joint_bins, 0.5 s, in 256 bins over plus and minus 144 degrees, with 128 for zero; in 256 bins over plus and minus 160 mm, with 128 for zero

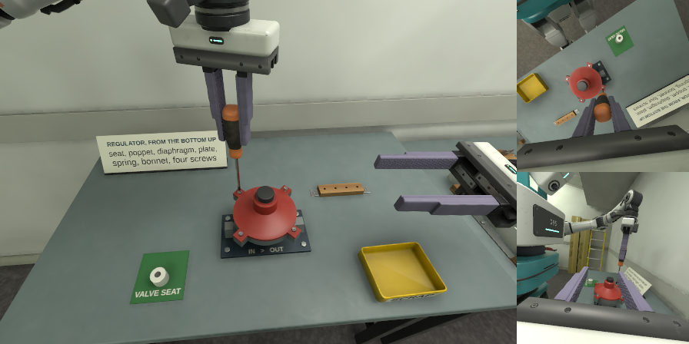R joints 5 66 -5 105 155 -74 96, 374 -201 240, 0 100 0, 100 0 0, 70. L joints 109 15 -86 80 -73 102 -131, 470 41 253, 0 0 -100, 30 95 0, 29. Torso joints 369. Base. Head 0 46. Camera 151 0 489, 70 0 -72, 0 -100 0

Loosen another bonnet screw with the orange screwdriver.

128 128 128 128 128 128 128 139 127 128 127 129 128 127 121 0 129 128 128 128 128 128
